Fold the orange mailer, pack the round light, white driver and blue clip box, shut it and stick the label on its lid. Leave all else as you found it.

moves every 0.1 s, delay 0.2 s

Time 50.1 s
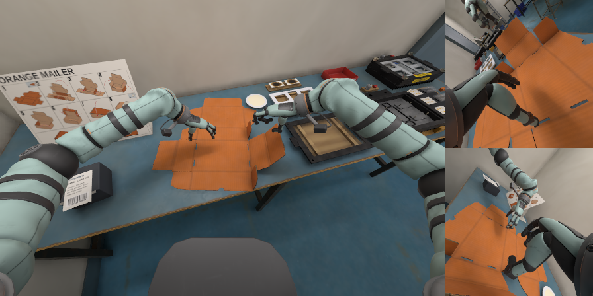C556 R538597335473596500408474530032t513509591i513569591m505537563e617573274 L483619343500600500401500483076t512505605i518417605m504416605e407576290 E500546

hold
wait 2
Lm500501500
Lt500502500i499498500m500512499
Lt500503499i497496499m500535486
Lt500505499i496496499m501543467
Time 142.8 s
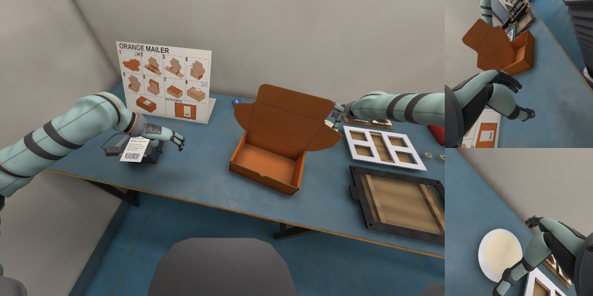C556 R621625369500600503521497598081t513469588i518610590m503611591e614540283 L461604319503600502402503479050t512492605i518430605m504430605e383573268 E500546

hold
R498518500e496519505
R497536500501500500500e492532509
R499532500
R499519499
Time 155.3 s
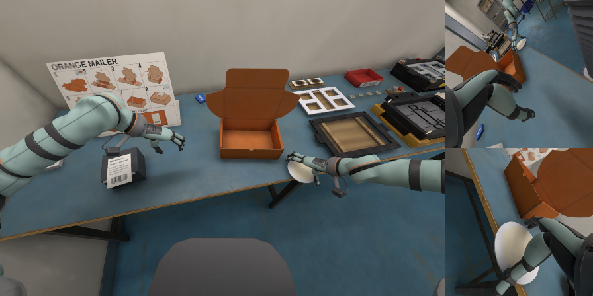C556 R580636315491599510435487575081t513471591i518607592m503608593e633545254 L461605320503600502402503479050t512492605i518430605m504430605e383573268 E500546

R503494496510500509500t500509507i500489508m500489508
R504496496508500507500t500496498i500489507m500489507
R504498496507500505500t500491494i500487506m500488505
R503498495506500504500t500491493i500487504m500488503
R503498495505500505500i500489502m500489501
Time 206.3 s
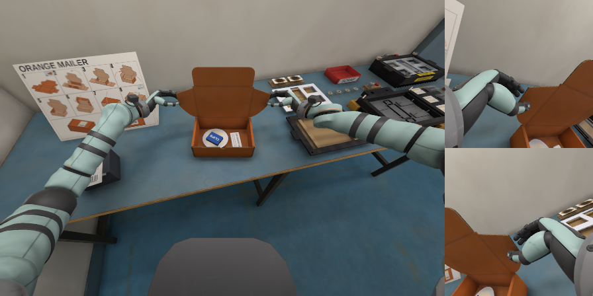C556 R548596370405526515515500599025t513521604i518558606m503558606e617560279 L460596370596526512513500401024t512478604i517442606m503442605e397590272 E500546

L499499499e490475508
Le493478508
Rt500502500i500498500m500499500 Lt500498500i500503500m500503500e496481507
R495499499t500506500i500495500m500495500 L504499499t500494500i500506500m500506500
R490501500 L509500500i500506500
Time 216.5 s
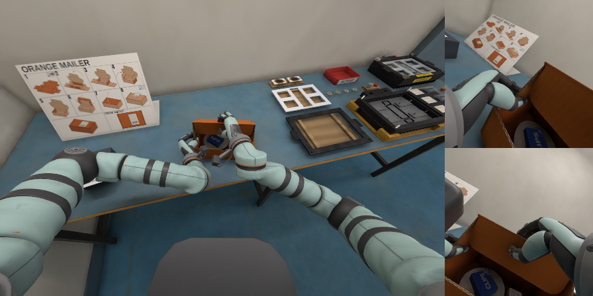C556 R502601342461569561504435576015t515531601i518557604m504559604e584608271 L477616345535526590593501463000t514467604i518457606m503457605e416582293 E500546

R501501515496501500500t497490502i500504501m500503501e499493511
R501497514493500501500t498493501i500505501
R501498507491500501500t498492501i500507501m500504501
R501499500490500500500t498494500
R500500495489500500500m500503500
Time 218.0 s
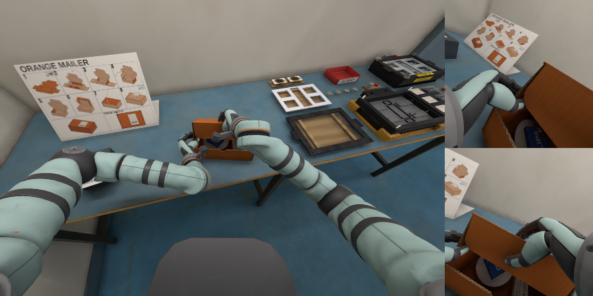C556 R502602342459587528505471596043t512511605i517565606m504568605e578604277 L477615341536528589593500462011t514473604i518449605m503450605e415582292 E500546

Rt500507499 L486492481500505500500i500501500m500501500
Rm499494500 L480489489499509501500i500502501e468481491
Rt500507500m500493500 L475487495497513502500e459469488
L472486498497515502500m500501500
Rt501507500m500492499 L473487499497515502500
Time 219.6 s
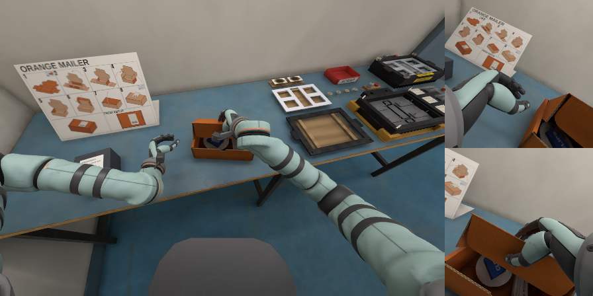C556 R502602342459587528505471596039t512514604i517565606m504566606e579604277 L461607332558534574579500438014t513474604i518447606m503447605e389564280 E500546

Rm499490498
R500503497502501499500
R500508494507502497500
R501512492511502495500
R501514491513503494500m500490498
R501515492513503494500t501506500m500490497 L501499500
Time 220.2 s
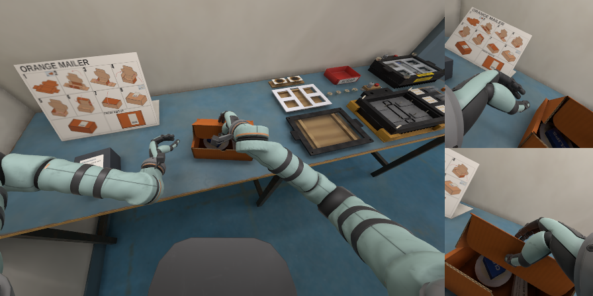C556 R502604341463586536505464593039t513514604i517565606m503565605e580607274 L461608332558534574579500438014t513474604i518447606m503447605e389564280 E500546

R500514493512504494500
R500514494512504493500e499506492
R499515494512504493500e500505493
R499511494507503495500t500499500i500505500m499496499
R500504495498502498500t500496500i500506500m499500499
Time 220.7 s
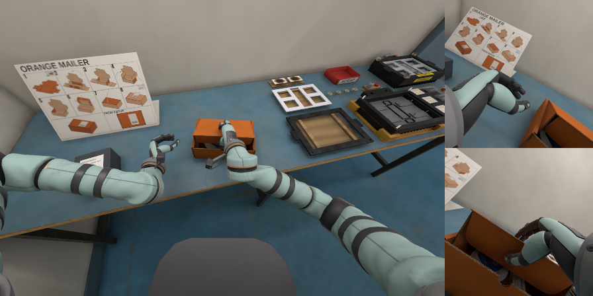C556 R502612339476578558505442581038t513514605i517565606m504564605e579611269 L461608332558534574579500438014t513474604i518447606m503447605e389564281 E500546

R501500496491501500500t500495500m499500499
R501499497488500500500t500496500m500500499
R500498497488501500500t500498500m500499500
R500498497488501500500t500498500m500499500
R500498497488500500500t500498500m500499500e489500503
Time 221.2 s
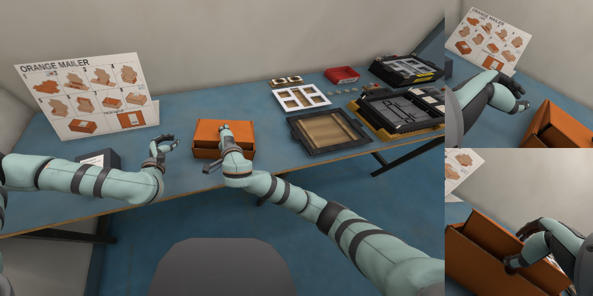C556 R502614337480584550505449586049t513509605i517571606m503569605e575612268 L461608332558534574579500438014t513474604i518447606m503447605e389564281 E500546

R500499497489500499500
R500500497490501499500t500498500i500501500m500498500
R500502497492501499500t500499500
R500504497494501498500e494499502
R500504497495501498500e497497505
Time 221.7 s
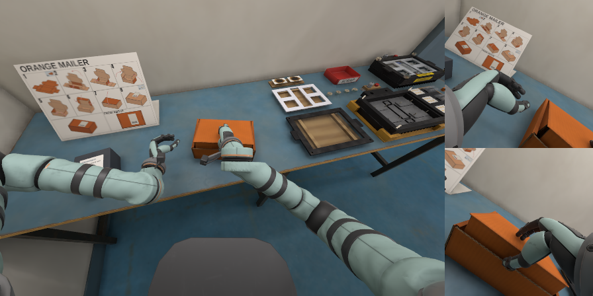C556 R502614335482593532505468595053t513506605i517571606m503573605e569613268 L461608332558534574579500438014t513474604i518447606m503447605e389564280 E500546

R500505498495501499500t500502500i500499500m500498500e499497506
R501505499494500500500t500507500i500496500m500497500e501497506
R501506499493500500500t500512500i500493500m500496500e501496506
R501506499494500501500t500499500i500501500m500498500e502495506
R501504499495500501500e502496504
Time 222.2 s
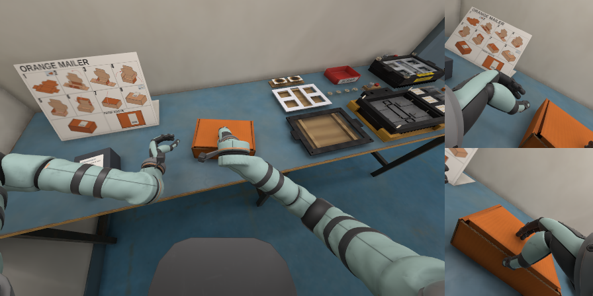C556 R502617334484596523506478597049t513510605i517570606m503573605e568611271 L461607332558534574579500438014t513474604i518447606m503447605e389564280 E500546

Rt500492499
R501496499t500494500i500504500m500499501
R501486499t500495500i500504500m500501501e497497506
R501482500500500500500e497494509
R500488499m500502500e499496506
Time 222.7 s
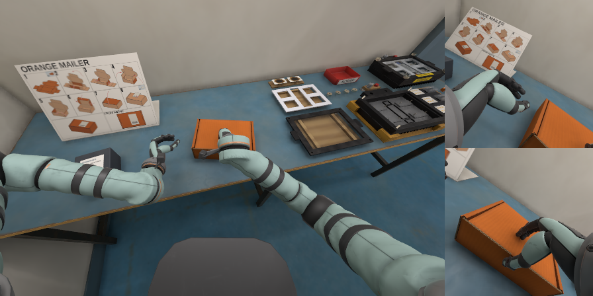C556 R502617334483597517506484598055t513505605i517573606m503573605e568610273 L461608332558534574579500438014t513474604i518447606m503447605e389564281 E500546

hold
hold
hold
R501499500
R502496499
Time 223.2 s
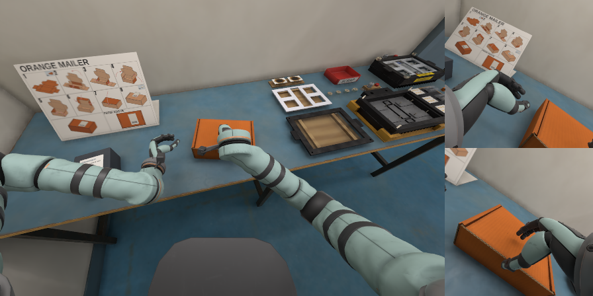C556 R501613333484597517506484598059t513503605i517575606m503575605e567609274 L461608332558534574579500438014t513474604i518447606m503447605e389564280 E500546

R506483498
R513471498500499500500e501494507
R527476497500497499500e518494505
R540488495500496498500e533497497
R548495494499495498500e541499491
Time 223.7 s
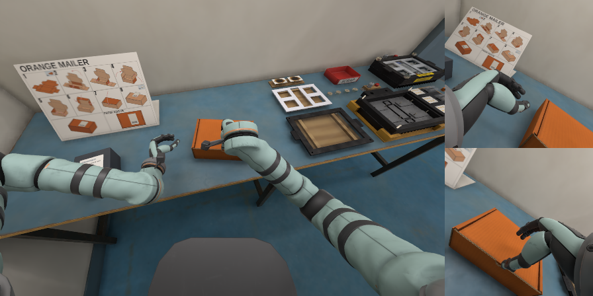C556 R508605333484597517504484599059t513503605i517575606m503575605e571608275 L461608332558534574579500438014t513474604i518447606m503447605e390564280 E500546

R550498494497495498500e543497487
R551500495492495499500e543492489
R550500496488495501500e545485492
R550500495487495501500e542484490
R549499492489495500500e536487484
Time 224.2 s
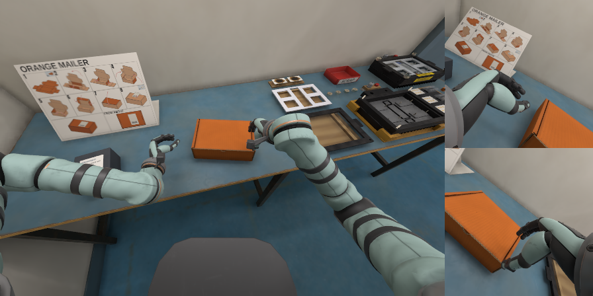C556 R535604330484599505494494600059t513503605i517575606m503575605e594604269 L461608332558534574579500438014t513474604i518447606m503447605e389564280 E500546

R548499486499495498500e532496471
R546499481508495497500e528505456
R545499478512496496500e523508447 L500498498
R542498480512496495500e517506447
R526499487508498497500e509504467
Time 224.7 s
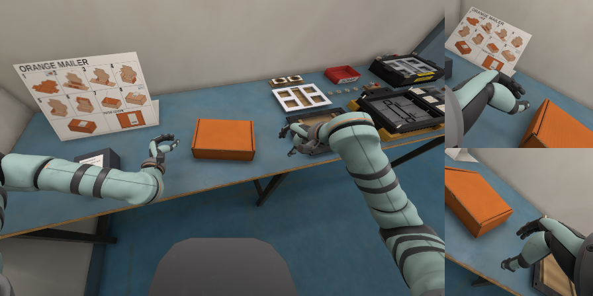C556 R561605322487599506484492598059t513503605i517575606m503575605e611603249 L461607332558534574579500438014t513474604i518447606m503447605e389564280 E500546

Re502502490
R500500500500500499500
hold
B499499501
B493494510
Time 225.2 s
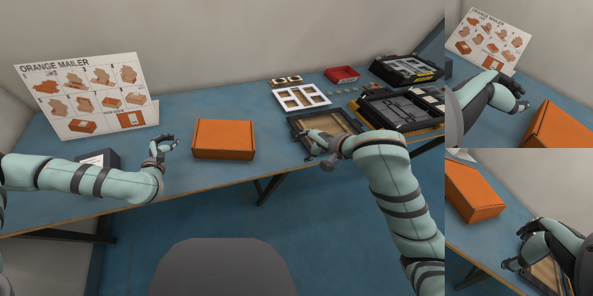C556 R568605319490599512482486597059t513503605i517575606m503575605e614604240 L461607332558534574579500438014t513474604i518447606m503447605e389564280 E500546

B483484525
B473473541
B466466551
B463464554
B466467550
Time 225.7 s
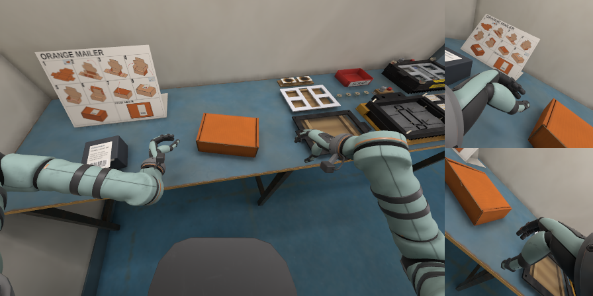C556 R568604318490599512482486597059t513503605i517575606m503575605e615604239 L461607331558534574579500438014t513474604i518447606m503447605e390564280 E500546

B474474539
B485485523
hold
hold
hold
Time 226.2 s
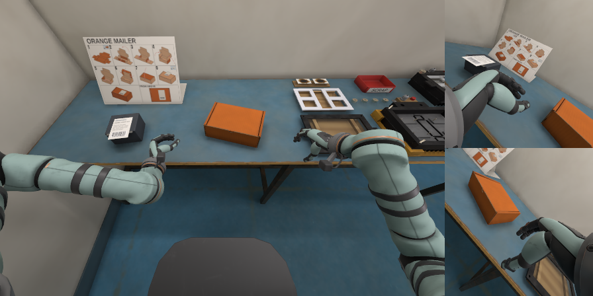C556 R567605320489599512482486597059t513503605i517575606m503575605e612604242 L460607333558534574579500438014t513474604i518447606m503447605e387564282 E500546

hold
hold
R502498497
hold
hold
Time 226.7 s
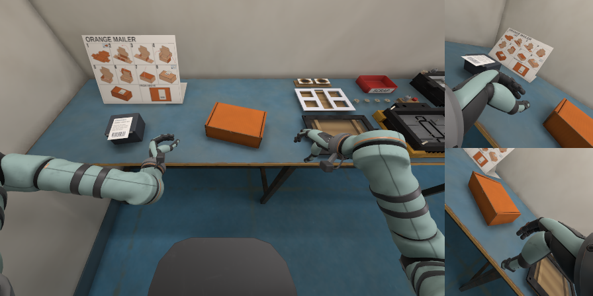C556 R568605319490599512482486597059t513503605i517575606m503575605e613604241 L461607332558534574579500438014t513474604i518447606m503447605e389564281 E500546

hold
hold
R496498512501493498500t500504500i500497500m500495500 L489500498502499508500t500505500i500495500m500495500
R492498526502486495500t500510500i500491500 L478502498504499516500t500506500i500494500m500494500
R490497532502484494500m500495500 L474504499505498518500
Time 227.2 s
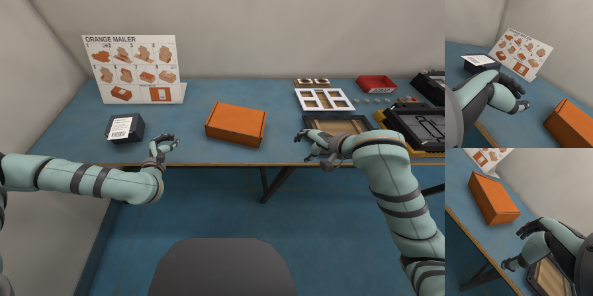C556 R567605322490599512477486596058t513503605i517575606m503574605e613603243 L459608332556536575579505439016t513475604i518446606m503446605e388563280 E500546

R489497532502484494500t500503500i500497500m500495500e491495532 L474504499505498518500
R490497531503484494500t500499500i500500499m500498500e488495530 L475504499505498518500
R490497530503483495500t500508499i500494499m500496499e488493529 L475504498505498518500
R490497530503483495500t500501500i500498500m500498500e488492529 L475503498505498518500
R490497530503484494500t500507499i500495500m500497499e487491530 L474504498505498518500
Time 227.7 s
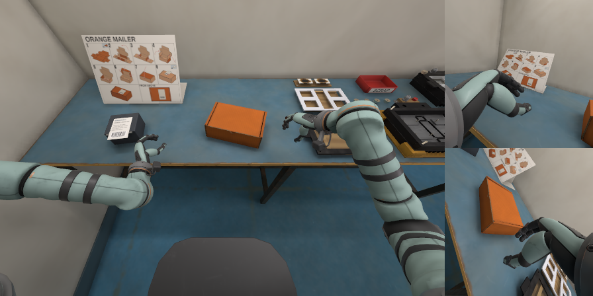C556 R562604339497599514447487584044t513511605i517567605m504568605e609599260 L444611332539545580573537443026t513480604i518441606m503441605e384562275 E500546

R490497530503484494500t500499500i500501500m500499500e485490529 L475504499504498518500
R490497531503484495500t500499500e483489529 L475504499504498518500
R491497531503484494500e482487529 L475504498505498518500
R491498530503484494500i500501500e480486529 L475504498505499518500
R491497530503484494500 L475504498505499519500
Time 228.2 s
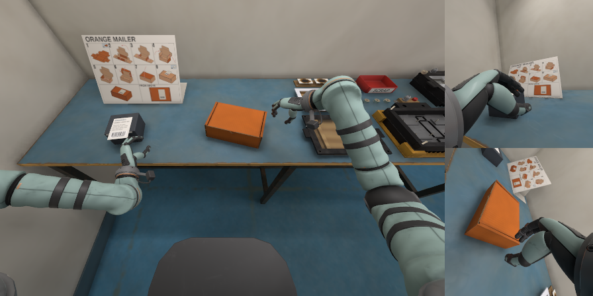C556 R557604357503598518422491562039t513514604i517565605m504566605e601593276 L429614332520548585557565450026t513480604i518441606m503441605e380561270 E500546

R491497527502485495500 L475504498505498519500
R495497516502491497500 L475505499505498518500
R498498504 L475504499505498518500
L476504498505498518500
L476504498505498518500e500503498
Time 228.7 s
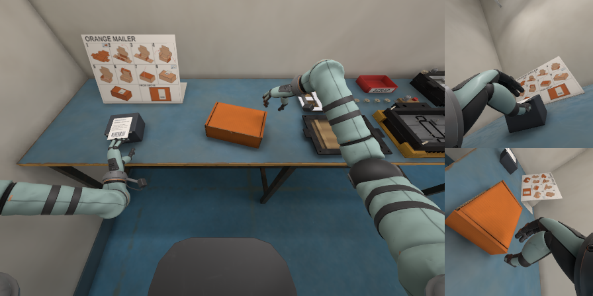C556 R553603369506597522411495545039t513514604i517565605m504566605e594586286 L415617331500544590531585458026t513480604i518441606m503441605e378562265 E500546

L475505498504498518500
L477504499504498517500
L486502499503499510500
hold
hold
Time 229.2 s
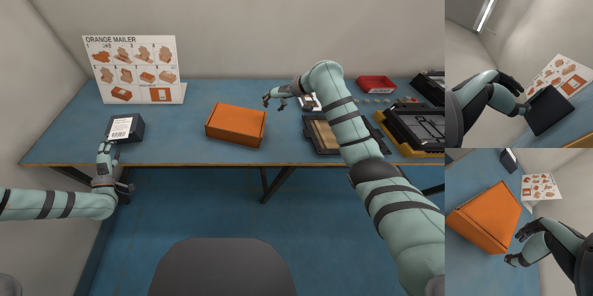C556 R553603369506597522411495545039t513514604i517565605m504566605e594587286 L402620332486534593505594466026t513480604i518441606m503441605e377564263 E500546

hold
hold
hold
R501498498
hold
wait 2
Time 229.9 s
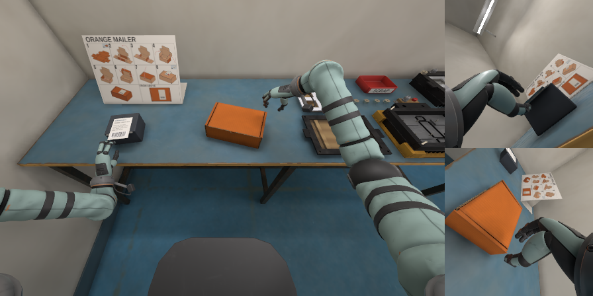C556 R554603369506597522411495545039t513514604i517565605m504566605e594587286 L402620332486534593505594466026t513480604i518441606m503441605e377564263 E500546

L499498516
L497498531t500497500i500503500m500502500
L497498526t500496500m500501500
L498498515t501493499i500505499m500502500
L499498506t500499500i500501500m501500500
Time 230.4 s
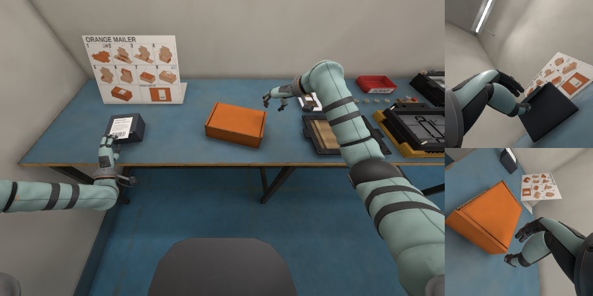C556 R554603369506597522411495545039t513514604i517565605m504566605e594587286 L401620341486534593505594466023t513478604i518443606m503442605e379565267 E500546

R501498498 Lt500497499i500503499m500502500
Lt500502500i500499500
Lt500500501i500502500m500502500
Lt500498500i500503500m500505500
Lt500497500i500504500
Lt500495500i500504500m500505500
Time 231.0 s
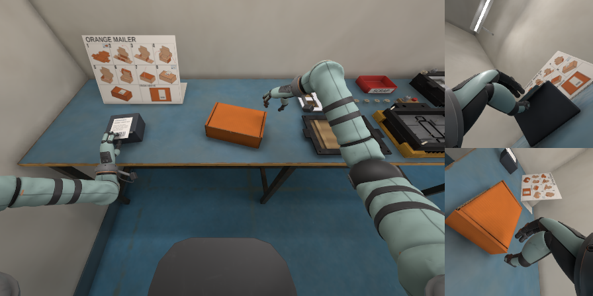C556 R554603369506597522411495545039t513514604i517565605m504566605e594587286 L401620343486534593505594466018t513476604i518446605m503445605e380565268 E500546

Li500504500m500505500
Lt500497500i500504500m500505500
Lt500496500i500504500m500505500
Lt500496500i500504500m500505500
Lt500496500i500505500m500503500
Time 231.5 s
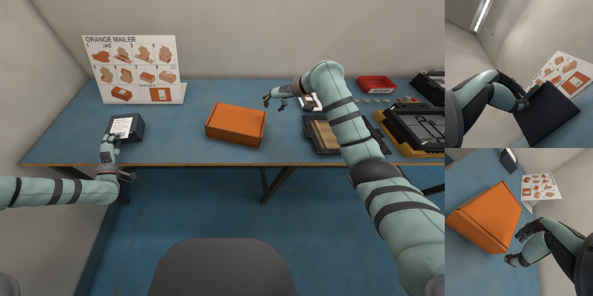C556 R554603369506597522411495545039t513514604i517565605m504566605e594587286 L401620343486534593505594466006t513471604i518452605m503452605e380565268 E500546

Lt500496500i500501500m500500499
Lt500496500i500499500m500499499
Lt500498499i500503499m500503499
L500498499t500495498i499507498m500505499
L500493499
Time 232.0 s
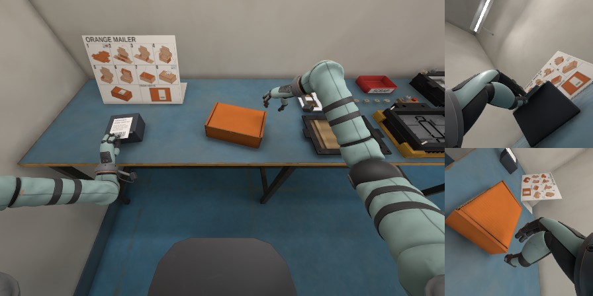C556 R554603369506597522411495545039t513514604i517565605m504566605e594587286 L401620343486534593505594466000t513466605i518453606m503453605e380565268 E500546

L501488499t500495498
L501481496t500494498e496486499
L501474494
L501467492
L502463493
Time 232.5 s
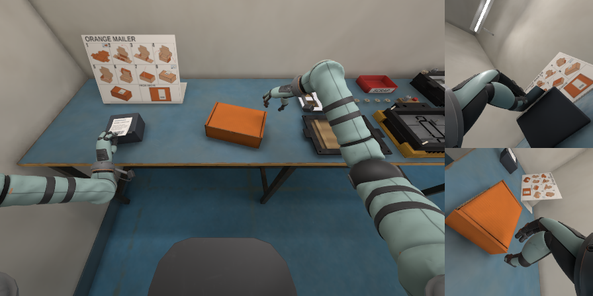C556 R554603368506597522411495545039t513514604i517565605m504566605e594586285 L401612341486535593505594466000t513466604i517457605m503456605e378558265 E500546

L502461493
L501463494
L501477496
hold
hold
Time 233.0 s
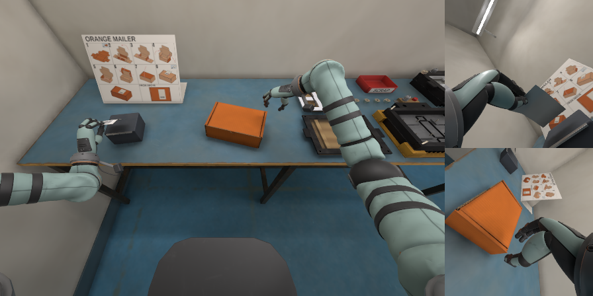C556 R554603368506597522411495545039t513514604i517565605m504566605e594586286 L401595339486535593505594466000t513466604i517457605m503456605e373546258 E500546

hold
L521491505501502500500
L542483511502504500500e508504519
L550480513502505500500e511504524
L550480513502505500500e512505524
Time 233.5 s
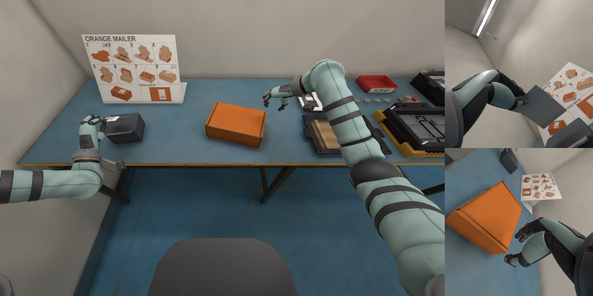C556 R554603368506597522411495545039t513514604i517565605m504566605e594586286 L410591342489533594505594467000t513466604i517457605m503456605e375546262 E500546

L549481513502505500500e514506525
L548481512502506500500e517507526
L549483512502506499500e518507527
L549487512502505500500e522509529
L550492513502506500500e526511530
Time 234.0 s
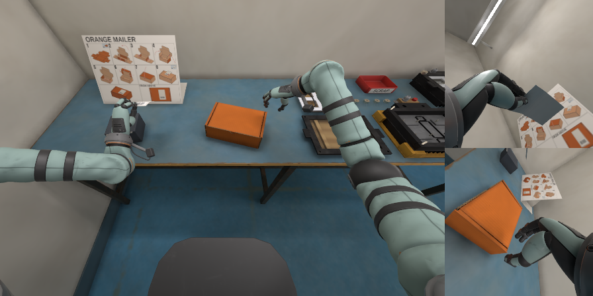C556 R554603368506597522411495545039t513514604i517565605m504566605e594587286 L438582349498530595502595470000t513466604i517457605m503456605e383550275 E500546

L551496512501506500500e528513529
L551498512501506500500e531514528
L551499512501506500500e534512527
L552500511501506500500e536511525
L552500511501506501500e537510522
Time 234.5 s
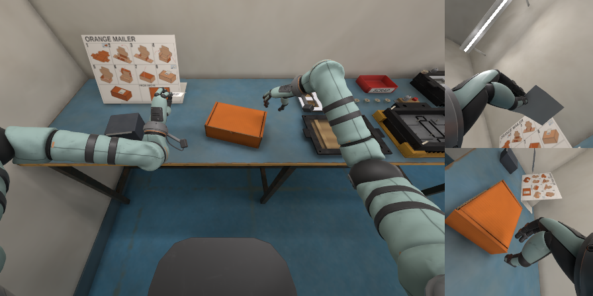C556 R554603368506597522411495545039t513514604i517565605m504566605e594586286 L466580357508527596499596473000t513466604i517457605m503456605e399556290 E500546

L551502511501506501500e538510520
L550505512500506500500e540510517
L549509512500506500500e542511514
L549510511500505500500e543511511
L549511511500505501500e545512509
